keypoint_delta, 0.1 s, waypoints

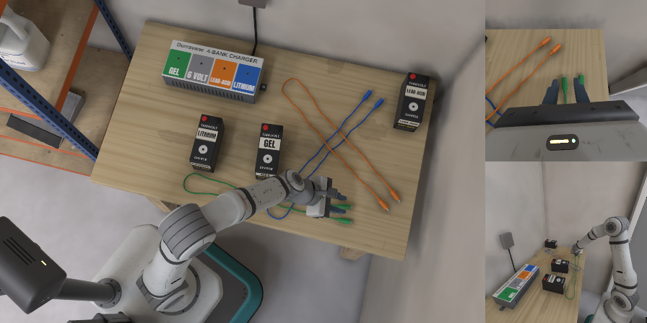R 200 1481 294, 71 70 -9, -13 0 -99, 29. Base. Camera 1538, -5 96 28, 100 6 0

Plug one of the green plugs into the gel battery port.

R503506501501501500501500500 B500500499
